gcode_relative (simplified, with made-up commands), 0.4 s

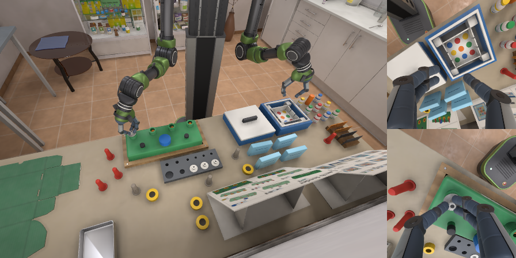R 504 -436 108, 0 0 -100, -71 70 0, 6, tips 0 -13 145, 12 9 147, -12 11 146. L 397 390 217, 0 0 -100, 37 93 0, 44, tips 0 31 145, 12 -30 147, -12 -30 147. Base. Camera 1077 -209 814, -62 9 -78, 9 99 4

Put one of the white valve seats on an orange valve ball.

T1 G91 G1 X0.3 Y0.0 Z-0.3 A0.0 B0.0 C0.0 S0.0
T2 G91 G1 X0.0 Y0.0 Z0.0 A0.0 B0.0 C0.0 S44.5
